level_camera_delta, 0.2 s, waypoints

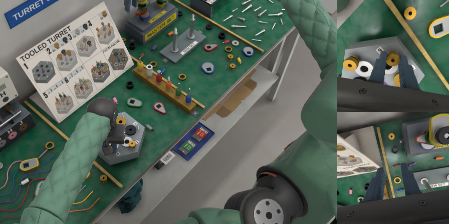R -124 968 1175, -14 98 11, 64 0 77, 29. L -172 1116 642, 0 100 0, -100 0 6, 22. Base. Camera 1198, 1 82 58, 100 -2 0

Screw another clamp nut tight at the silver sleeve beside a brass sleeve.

R500500500 L500501500500499500515 B500500500
